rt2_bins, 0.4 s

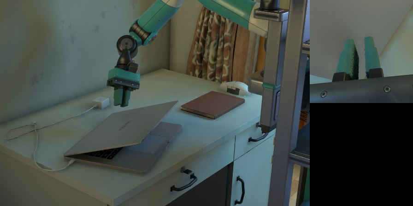R 673 135 91, -28 48 -83, 43 84 34, 13. Camera -383 1295 690, 58 -73 -36, -78 -62 1

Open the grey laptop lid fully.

0 109 62 138 191 84 147 219
